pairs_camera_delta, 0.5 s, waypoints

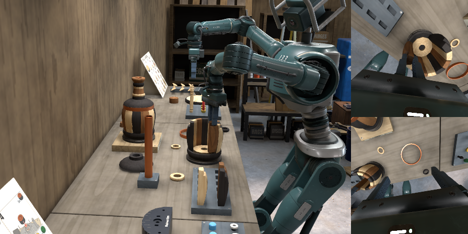R 87 -204 1915, -1 96 27, 7 -27 96, 110. L 148 17 1610, -2 96 27, -45 -25 86, 16. Base. Camera 634, 2 -96 -27

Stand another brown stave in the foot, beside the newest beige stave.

R: position x=+0 y=+0 z=+0 | L: position x=+1 y=+10 z=+7 grip=-16 | base forward=+0 left=+0 turn_left=+0.0
